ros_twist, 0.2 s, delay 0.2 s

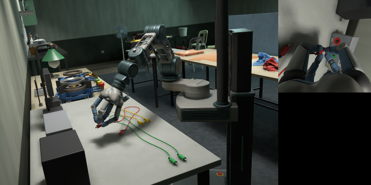R 474 458 91, 45 48 -75, 88 -9 46, 15, tips 0 -21 156, 13 0 153, 0 13 153, -19 0 156. Base. Camera 61 1387 502, 23 -93 -29, -97 -21 -10

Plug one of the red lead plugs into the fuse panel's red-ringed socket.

twist: {linear: {x: 0.030, y: 0.031, z: -0.006}, angular: {x: 0.18, y: -0.23, z: -0.29}}
gripper: {position: 0.000}
thumb: {thumb_x: 0.000, thumb_y: 0.000, thumb_z: 0.000}
index: {index_x: 0.000, index_y: 0.000, index_z: 0.000}
middle: {middle_x: 0.000, middle_y: 0.000, middle_z: 0.000}
ring: {ring_x: 0.000, ring_y: 0.000, ring_z: 0.000}
cmd_vel: {linear: {x: 0.000, y: 0.000}, angular: {z: 0.00}}
